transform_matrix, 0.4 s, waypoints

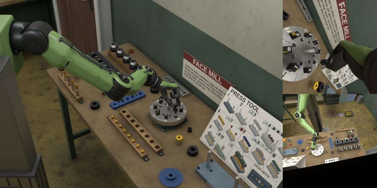R 296 -686 940, -44 -39 -81, 60 -80 6, 4, tips 15 33 124, 16 59 125, 7 45 64, -10 42 56. Base. Camera -1044 -579 2063, 78 3 -62, 4 -100 -1
matrix: 0.667 0.601 -0.439 0.296 0.463 -0.797 -0.388 -0.686 -0.584 0.056 -0.810 0.940; gripper: 0.004; thumb: 0.015 0.033 0.124; index: 0.016 0.059 0.125; middle: 0.007 0.045 0.064; ring: -0.010 0.042 0.056
base: 0.000 0.000 0.000

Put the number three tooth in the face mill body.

matrix: 0.719 0.557 -0.415 0.296 0.449 -0.828 -0.335 -0.689 -0.530 0.054 -0.846 0.917; gripper: 0.000; thumb: 0.017 0.046 0.120; index: 0.018 0.047 0.121; ring: -0.010 0.043 0.056
